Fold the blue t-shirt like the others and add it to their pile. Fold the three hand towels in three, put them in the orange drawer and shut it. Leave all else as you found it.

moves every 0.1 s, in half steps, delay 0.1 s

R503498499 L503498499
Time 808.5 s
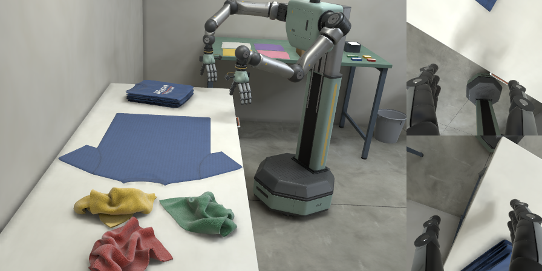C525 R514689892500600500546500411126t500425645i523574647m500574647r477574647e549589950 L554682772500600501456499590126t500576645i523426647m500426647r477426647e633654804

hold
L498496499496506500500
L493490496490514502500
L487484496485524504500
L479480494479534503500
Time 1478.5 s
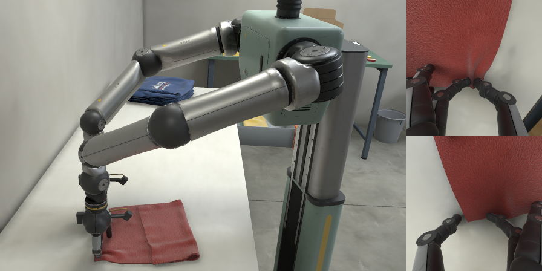C525 R422704537500600500511500401049t500465645i523600631m500531646r477597634e457592589 L433705488499600500511500401001t500507644i523421645m500488646r477416642e486591455

R501502502t500506500m500508502 Lr500504502
R503498503m500505502r500504496 Lr500503501
R506492501t500505500m500503502r500503497 Lr500503501
R506490499m500500502
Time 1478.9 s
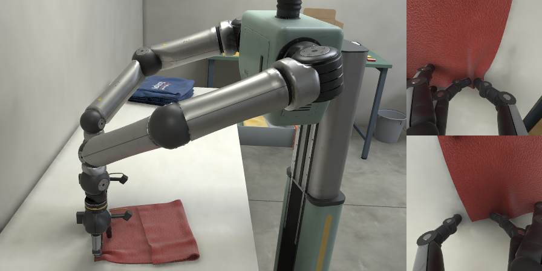C525 R422704538500600499511499401052t500468645i523602629m500537647r477600631e457592590 L433705488499600500511500401001t500507644i523421645m500488646r477420644e486591455

R504488501m500497501 Lr500502501
R502490500m500493500
Rm500493499
Rm500494499
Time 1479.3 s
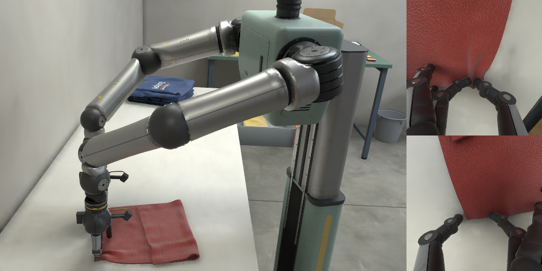C525 R423702538500600500511500401047t500469645i523603629m500534648r477602629e456591591 L433705488499600500511500401001t500507644i523421645m500488646r477422645e486591455

hold
Rt500502500m500497499
R503498495t500503500i500500501m500495499
R505500489t500507499i500497503m500490498r500497503
R506500485500502500500t500502500i500500501m500498500r500501500
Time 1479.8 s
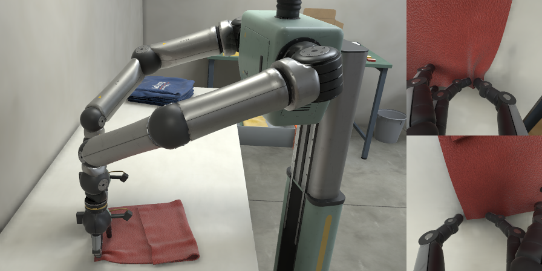C525 R423702537500600500511500401040t500470645i523603629m500528647r477602629e456591591 L433705488499600500511500401001t500507644i523422645m500488645r477422645e486591455

R504502482t500499500m500502500
R504504484500502500500t500498500i500501499m500504501
R505506489500502500500
R503506495500502500500i500502498
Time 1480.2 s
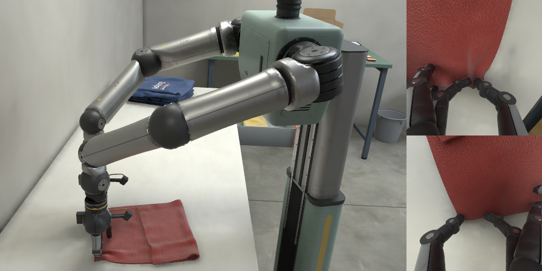C525 R423703534500600500509500400037t500472645i523601631m500526646r477601630e457592587 L433705488499600500511500401001t500507644i523422645m500488645r477422645e486591455

R502508499
R502510500
R502510500
R502510500
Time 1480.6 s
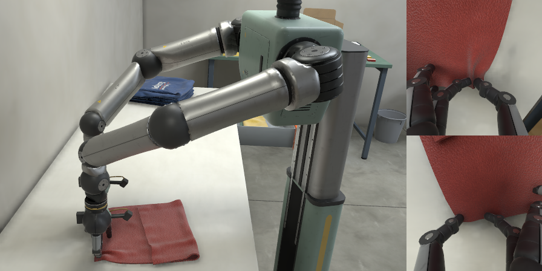C525 R423704533500600500508500400037t500471645i523601631m500526646r477601630e457593586 L433705488499600500511500401001t500507644i523422645m500488645r477422645e486591455

hold
Rm500502501
hold
Ri500502498m500500501
R502510500t500504501m500496501
R502510499
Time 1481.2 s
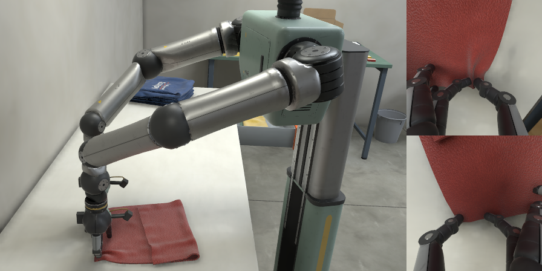C525 R423704533500600500509500400037t500471645i523600631m500526646r477601630e457593586 L433705488499600500511500401001t500507644i523422645m500488645r477422645e486591456

R505510497t500504500
R505510497t500505500m500496501
R505510497t500506500m500496501
R507510497m500496500
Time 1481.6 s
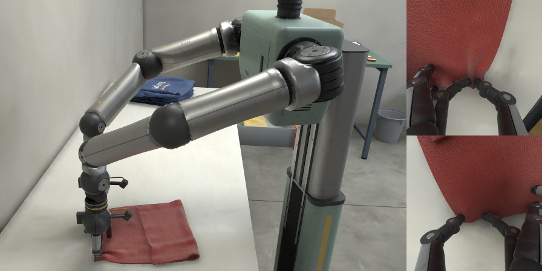C525 R423704532500600500508500400030t500474645i523600632m500521646r477601630e457593585 L433705488499600500511500401001t500507644i523422645m500488645r477422645e486591456

R507510497t500505500m500495500
R507510497t500505500
R507510497t500505500m500496501
R507510496t500499500m500496501
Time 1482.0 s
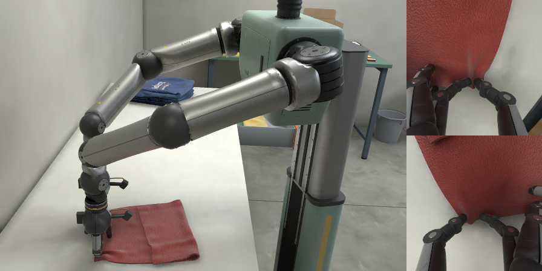C525 R424704531500600500508500400021t500478645i523600632m500516646r477601630e458593584 L433705488499600500511500401001t500507644i523422645m500488645r477422645e486591455

Rt500499500
R507510497m500496500
R507510497m500496500e503502488
R507508497
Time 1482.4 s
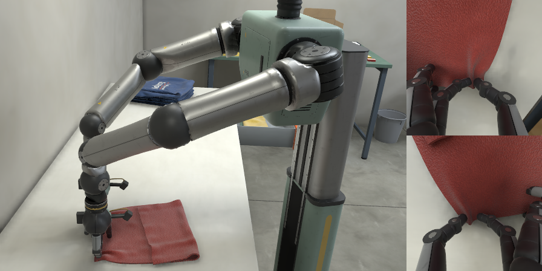C525 R424704530500600500508500400017t500477645i523600632m500512646r477601630e458593583 L433705488499600500511500401001t500507644i523422645m500488645r477422645e486591455

R507508497m500497501
Rt500499500m500497501
Rm500497501
Rm500496500
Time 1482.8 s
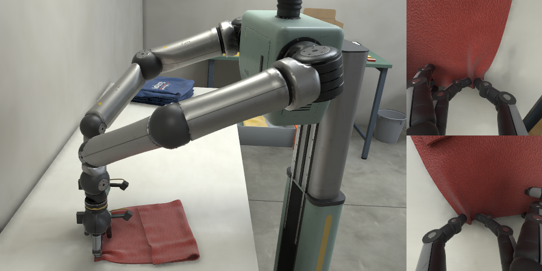C525 R424704529500600500508500400013t500477645i523600632m500507646r477601630e458592582 L433705488499600500511500401001t500507644i523422645m500488645r477422645e486591455

Rm500496500
Rt500499500m500496500
Rm500496501
hold
Rt500503500m500495498r500501499
Rt500515496i500499500m500481489r500499501
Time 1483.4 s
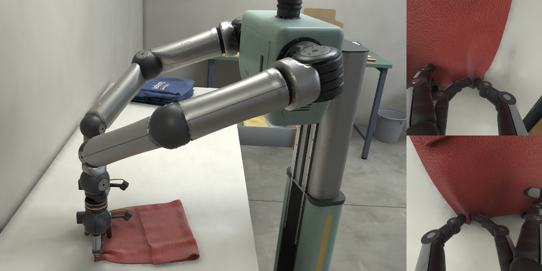C525 R424704529500600500509500400009t500475644i523600632m500502646r477601630e458592582 L433705488499600500511500401001t500507644i523422645m500488645r477422645e486591455

Rt500524491i500497503m500470478r500496504
Rt500526489i500494505m500468475r500493506
Ri500494504m500469476r500492506
Ri500494504 L504502499
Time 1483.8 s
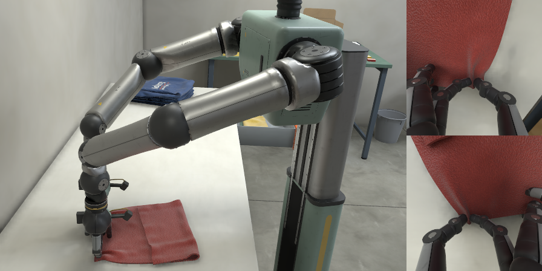C525 R424704530500600500508500400002t500479644i523596635m500498644r477596635e458593582 L433705488499600500511500401001t500508644i523422645m500489645r477422645e486591455

R508500502i500495503r500494504 L506498499
R512492503500500502500i500493504r500494504 L510490500500500502500
R516482504499500504500i500493504r500493504 L516480502
R522470503497500505500i500493504 L522470503499498504500
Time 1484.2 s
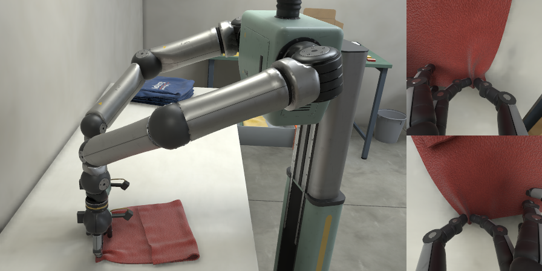C525 R425703530499600500509501400001t500479644i523588640m500498644r477589640e457591585 L434704488499600500511500401001t500507644i523422645m500489645r477422645e487590452

R527462506497500505500i500494503r500496502 L530462505499500506500
R531460509499500506500i500495502r500496502 L534458506498500508500
R535458508498498508500i500496502r500495502 L537456507498500508500e509470463
R539460509498498508500i500496501 L541458508498500508500
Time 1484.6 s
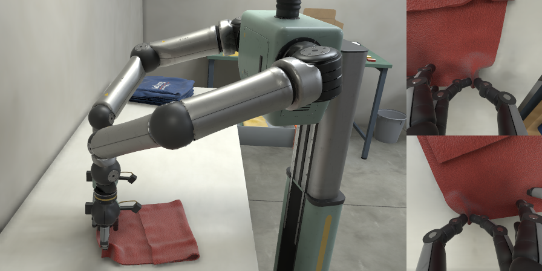C525 R431695531494600499509499400001t500479644i523580644m500498644r477583643e455587595 L440696489494600499511499401001t500507644i523422645m500489645r477422645e489584443

R542458512500498510500r500496502 L545458508498498510500
R547458511499498512500r500497501 L549458509497498512500
R549462511499498512500e497478522 L553458510497500512500
R551464512497498512500 L555462511497500512500
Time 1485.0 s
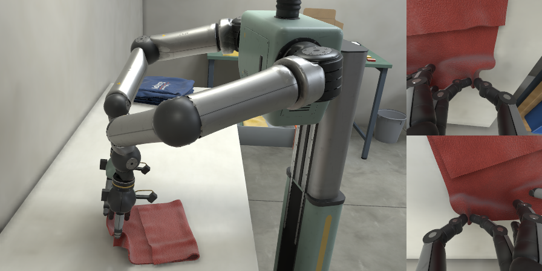C525 R439688533487599497510499401001t500479644i523577645m500498644r477579645e455584601 L448688491487599497512499401001t500507644i523422645m500489645r477422645e491580437

R553470512498496510500 L555468511497498512500
R552478514500496510500 L555478511498498510500
R553490512500498510500 L553488512500498510500
R553500512500498510500 L553498510498498510500e500504498
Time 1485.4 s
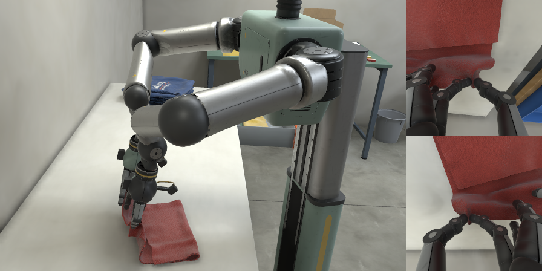C525 R449681536479598495513498401001t500479644i523577645m500498644r477577645e455581605 L460681493478597495513498401001t500507644i523422645m500489645r477422645e494578432

R553506512500498510500 L555506511498500508500e499508506
R551510512498500508500 L555512511498500508500e498516508
R553518512498500508500 L555518511498498508500e497524512
R553522510500498508500 L553520510498498508500e496526516
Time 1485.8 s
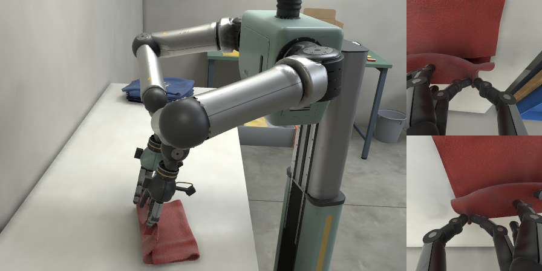C525 R461683539471596494513498401001t500479644i523577645m500498644r477577645e455585604 L473682495471596494514498401001t500507644i523422645m500489645r477422645e494581433

R549522509500498508500e499510467 L551522510498500508500
R547524511e498502465 L549526509499500506500
R543526510499500504500e501510471 L545530508
R539528509500500502500 L539532507
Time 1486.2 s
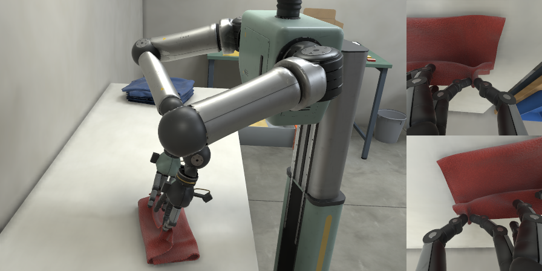C525 R470687541467594493514498401001t500479644i523577645m500498644r477577645e455587598 L482687497467594493515498401001t500507644i523422645m500489645r477422645e493586436

R534528506 L534530506
R525526506 L527528506
R519520505 L519522505
R514514503 L514516501
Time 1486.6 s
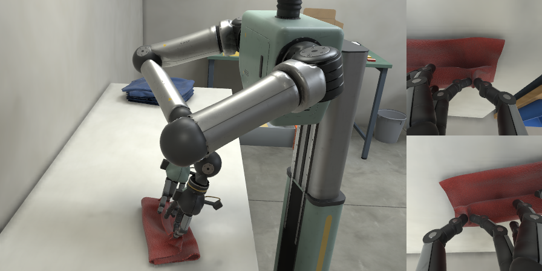C525 R478694542466594493514498401001t500479644i523577645m500498644r477577645e457593595 L489694498467594493515498401001t500507644i523422645m500489645r477422645e494594439

L508506502
R504500501
hold
hold
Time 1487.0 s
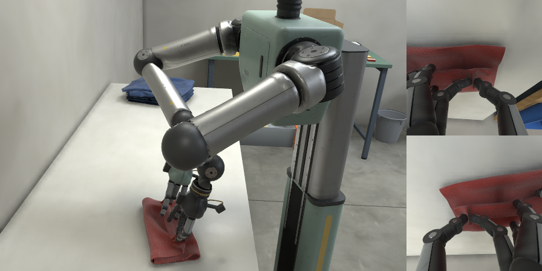C525 R479695542466594493514498401001t500479644i523577645m500498644r477577645e457594595 L491696498467594493515498401001t500507644i523422645m500489645r477422645e495595439

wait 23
R508502502500500502500 L508500502499500504500
R516502502499500504500 L514502503499500506500
R521504505499500506500 L519504505499500506500
R521504505500500508500 L521504505498500508500
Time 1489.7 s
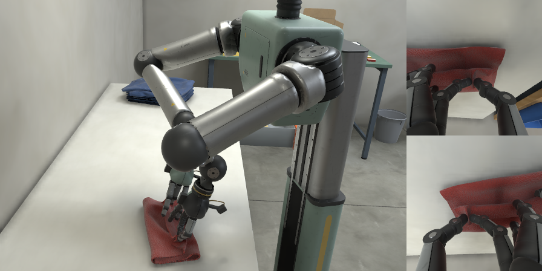C525 R480696542465593493514498401001t500479644i523577645m500498644r477577645e458595594 L492696499465593493515498401001t500507644i523422645m500489645r477422645e495596440

R521504505500500508500e506512466 L521504505498500508500
R518502502499500506500e504502466 L518502504499500506500
R510502500499500504500
R504500501 L504500501
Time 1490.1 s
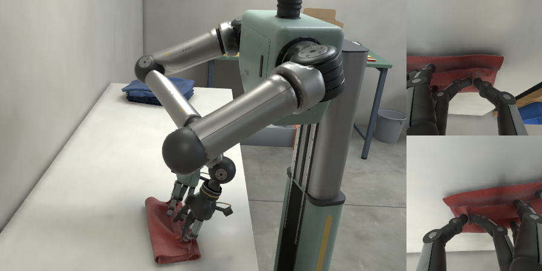C525 R484697543461592492514498401001t500479644i523577645m500498644r477577645e459598587 L495697499460591492515498401001t500508644i523422645m500489645r477422645e494600444

hold
hold
hold
R501496504i500501500m500470477r500501500 L505498497t500476486m500535479
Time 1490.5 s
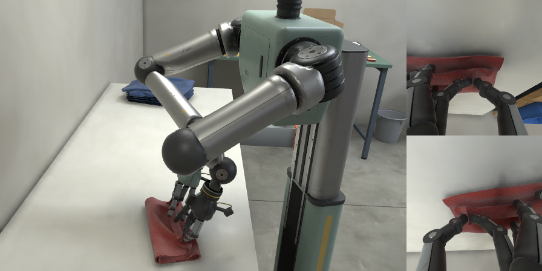C525 R484697543460591492514498401001t500479644i523577645m500498644r477577645e459598586 L496697499460591492515498401001t500508644i523422645m500489645r477422645e494601444

R500496508t500517493i500506498m500481486r500507497 L506496493t500486491i500494497m500525486r500493497
R498496508t500504499i500514493m500506499r500514492 L504494493t500504498i500485491m500504497r500485491
R498496508t500495501i500519489m500524502r500517490 L504494493t500517501i500481489m500488501r500483490
R498496510t500493502i500516489m500527503r500514491 L504496491t500519501i500484489m500485502r500481487
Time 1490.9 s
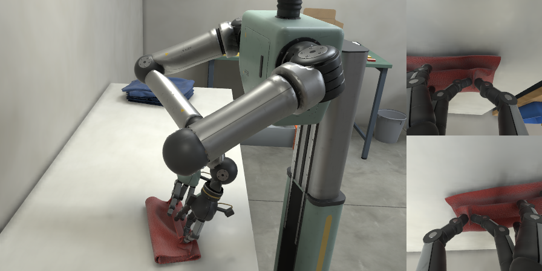C525 R484697545460591492514498401004t500481643i523586641m500502644r477586641e459598588 L496696498460591492515498401003t500510643i523414641m500489645r477414641e495600443

R498496510t500491502i500513491m500525503r500511492 L504496491t500519501i500488491m500483502r500487490e501490494
R498494510t500495501i500508494m500511501r500509493 L504496493t500509501i500494495m500492501
R498494508500498500500m500503500 L503494495i500493494m500498500
R499492506500496498500m500498500 L501490494499502498500i500496496
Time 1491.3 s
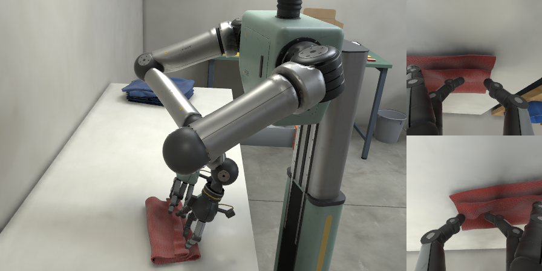C525 R483696547460591492515498401036t500474645i523602630m500527647r477600631e458597590 L496696496460591492515498401036t500527645i523401633m500474647r477401632e495599441

R497488505503492497500 L497486495499506496500t500499500i500497498r500498498
R493480504505488495500i500501499 L495480495497512493500m500501500
R490476506508484494500 L492474492496516491500r500498498
R488472507511480490500 L490470491495518486500
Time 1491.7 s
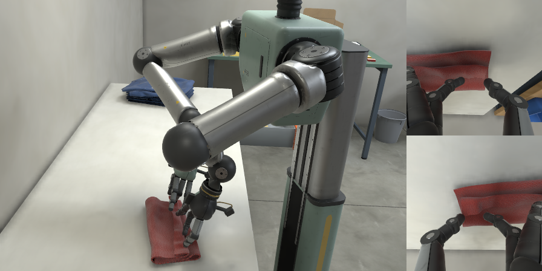C525 R481693548463593492522500402034t500473645i523601630m500525647r477602629e457593594 L495693494463593493508496400035t500527645i523397629m500474647r477403634e495595438

R486470507511476488500 L488470491493522486500r500498498
R485474503511472488500e492450527 L485476492495526485500r500497497
R488482499511472490500 L485484494495526485500
R489490495509470490500 L485490492497526487500
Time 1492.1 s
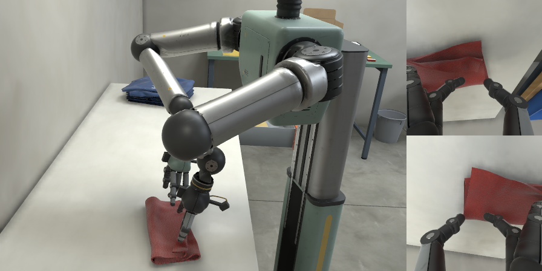C525 R478688549472596494540506409034t500473645i523601630m500525647r477602629e455583600 L492688493472596495490492401034t500527645i523398630m500475647r477405635e495586432

R489494495507470489500 L487494495499528487500r500495496
R489494495507470489500 L486494499499530487500e506474483
R487494495507468489500 L484494500499530487500
R487496495507468489500 L483496502499528487500r500496496
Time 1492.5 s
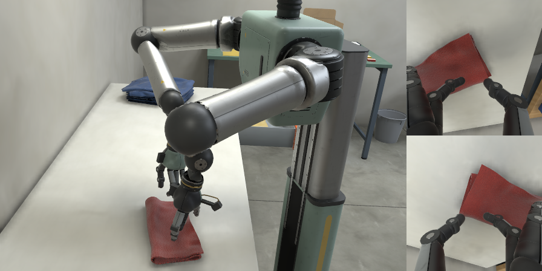C525 R475686548482598494563507423034t500473645i523601630m500525647r477602629e454577605 L488686492482598499465492407034t500527645i523398630m500475647r477401633e497579428

R489498493507470489500 L485496503498528489500r500496496
R489498493507470489500 L485498503496528489500
R489496493507470489500 L485498503497530487500
R487496493507470489500 L483498504499530487500
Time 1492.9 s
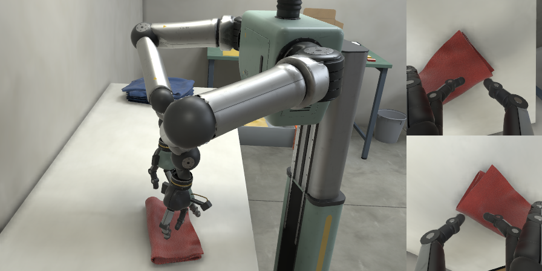C525 R472686546491600496580505440034t500473645i523601630m500525647r477602629e454574606 L485686492491600500445495417034t500527645i523398630m500475647r477401633e496577429

R488496491507468489500 L483496504499528487500
R488498491507468489500e496484481 L485498505498528489500
R487498493504470491500 L485498505498528489500
R487500493502470490500 L485500505500530490500
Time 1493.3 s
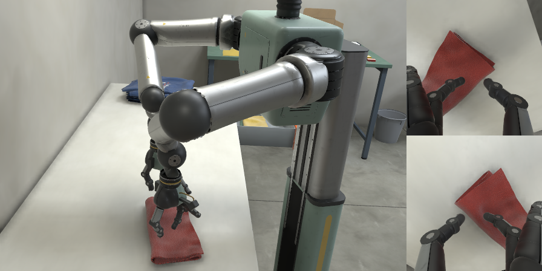C525 R470686545499600499591501458034t500473645i523601630m500525647r477602629e453572603 L482686493498600500430499429034t500527645i523398630m500475647r477401633e494575431

R488502491500468490500 L484502507504530491500
R488504489498468489500 L484504507504528491500
R489506487498470489500 L484506507504528491500
R489510487500470490500 L484510507504530491500e487498522
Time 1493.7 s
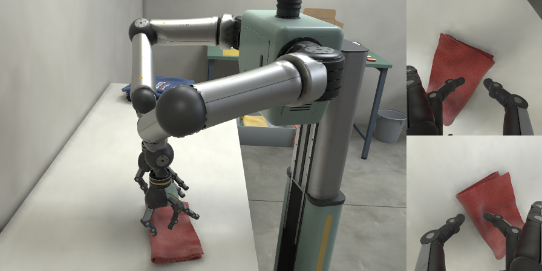C525 R466687542508600500598492483034t500473645i523601630m500525647r477602629e453571600 L477687495507600502415507448034t500527645i523398630m500475647r477401633e492574434

R489512487500468490500 L484512509506530491500e486500524
R489512485498470491500 L484512509506528491500e486502525
R491512486498472491500 L484512509504526491500
R493512486498474491500 L486512509504524493500
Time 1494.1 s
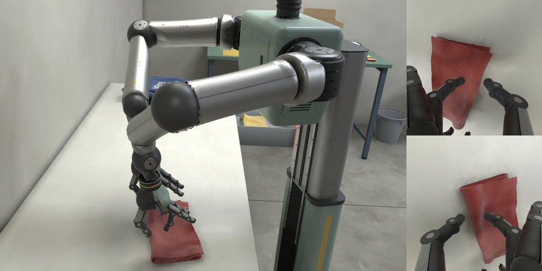C525 R464690539514599502599486503034t500473645i523601630m500525647r477602629e453571596 L474690496514599504407514466034t500527645i523398630m500475647r477401633e490574438

R492510490499480494500 L490510508503520495500
R496508493499486496500 L495508505501514496500
R499504496500490498500 L497504503500510498500
R501500496500494498500
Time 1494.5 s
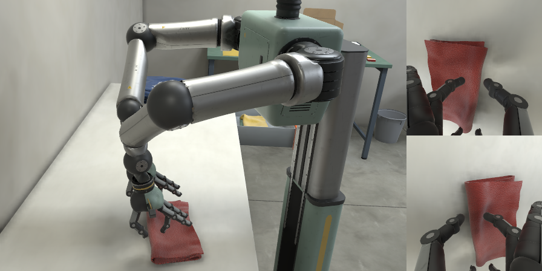C525 R462692537518598503597481517034t500473645i523601630m500525647r477602629e453572592 L472692498518598503404519479034t500527645i523398630m500475647r477401633e487575443

hold
R502498500
hold
R501500502 L502500500
R504504501 L502504500
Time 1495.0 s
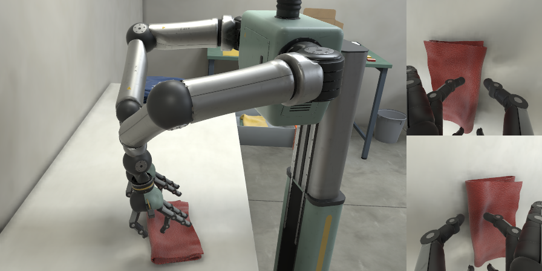C525 R462692537519598504596481519034t500473645i523601630m500525647r477602629e453573590 L471692498518598503404519481034t500527645i523398630m500475647r477401633e487575444

R508508502 L504508501
R510512502 L508514502
R511516505 L508518502
R510518502e502510492 L508520502
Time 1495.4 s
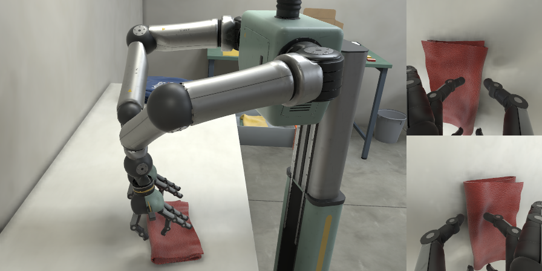C525 R464695537519598504596481519034t500473645i523601630m500525647r477602629e453574590 L472695498518598503404519481034t500527645i523398630m500475647r477401633e487576444

R508520502e502508490 L506520501
R508520502e502512490 L504520501
R506520501e503518497 L504520501
R504520501e503524497 L504522501
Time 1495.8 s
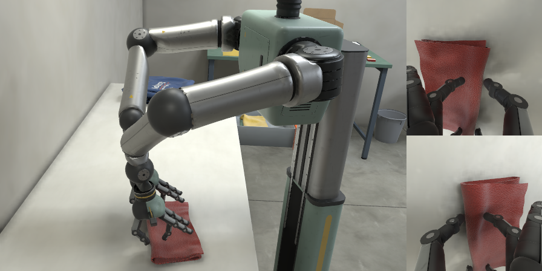C525 R465700538519598504596481519034t500473645i523601630m500525647r477602629e454577589 L473700498518598503404519480034t500527645i523398630m500475647r477401633e487580446

R502520500e504526501 L502520500
R502516500e504524501 L502516500
R502510500e503520503 L502510500
Re503514505 L502504500
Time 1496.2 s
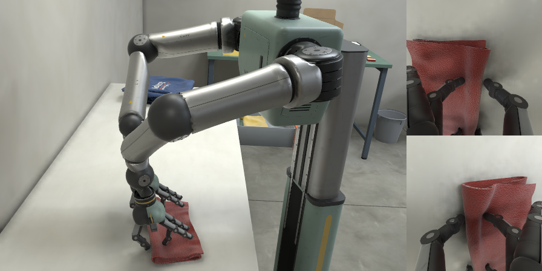C525 R465703538519598504596481519034t500474645i523601630m500525647r477602629e454581589 L473704498518598503404519480034t500527645i523398630m500475647r477401633e487583447

R503504503 L502502500
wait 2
Rt500502500m500496500 L504502501t500497500m500503500
R506504501t500504500m500495500 L506502501t500495500m500505500
R508504502 L508502502
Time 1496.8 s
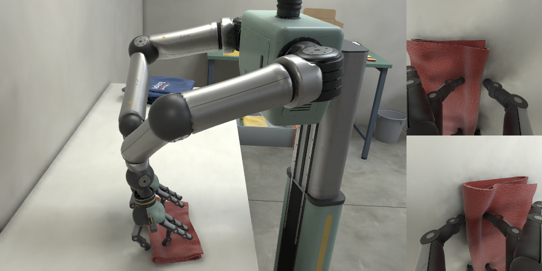C525 R465703537518598503596481519033t500474644i523601630m500525647r477602629e454582590 L473704498518598503404518480034t500526645i523398630m500475647r477401633e487583447

R509504504t500504501m500495500 L508502502t500496500m500505500
R509504504t500504501m500495500 L508502502t500496500m500505500
Rm500495500 L508502502t500496500m500505500
R509506504t500505500m500494500 L508502502t500496500m500505500
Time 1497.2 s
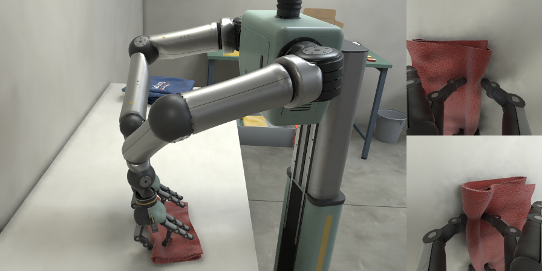C525 R466703538518598503596481519025t500478645i523601630m500521647r477602629e454583590 L474704499518598503404518480025t500521645i523398630m500479647r477401633e487583447

R509506504t500505500m500494500 Lt500496500m500505500
R509506504t500505500m500494500 L506504501t500496500m500505500
R509506504t500503500m500496499 L508504500t500495500m500505500
R509508504t500511496i500499500m500483493r500498502 L508504500t500495500m500501500
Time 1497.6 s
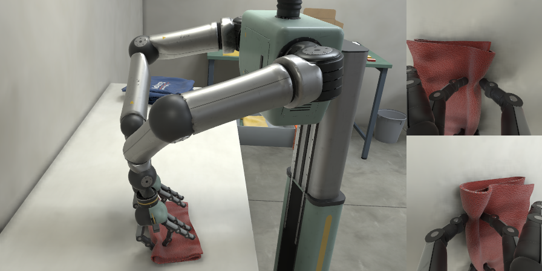C525 R467703538518598503596481519020t500481645i523601630m500518648r477602629e454583591 L475704499518598503404519480018t500518645i523398630m500482647r477401633e487583446

R509508504t500521491i500497502m500469484r500494505 L506504499t500495500m500499500
R509508504t500528486i500494505m500460476 Lt500495500
Rt500524488i500494504m500465479r500494505 Lt500494500
Ri500495503r500494505 Lt500494500
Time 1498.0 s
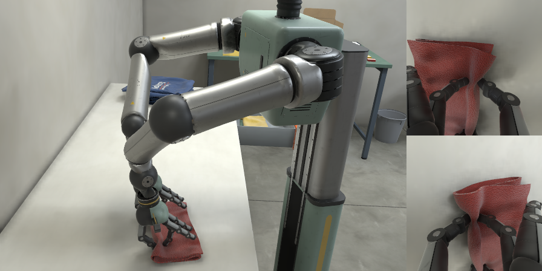C525 R467704538519598503596481519006t500486643i523596635m500510644r477598633e454583591 L475704499518598504404519480014t500515645i523398630m500483646r477401633e487583446

Ri500497502r500493505 Lt500494499
Ri500499500r500493505 Lt500493499m500499500
Lt500493499
Rr500495503
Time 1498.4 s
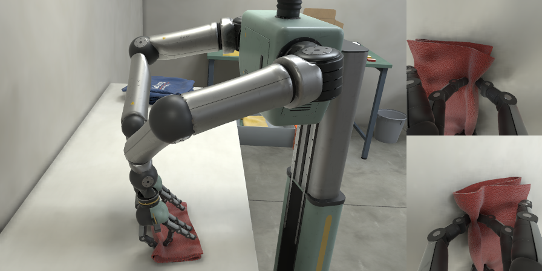C525 R468704538519598503596481519006t500486643i523586642m500510644r477590639e454583591 L475704499518598504404519480011t500510646i523398630m500481646r477401633e487584446

Ri500503498 Lt500494500m500499501
Rr500496502 Lt500495498m500505499r500496497
Rr500496502 Lt500485492i500502501m500521492r500499499
Rr500496502 Lt500476485i500505504m500535483r500502502
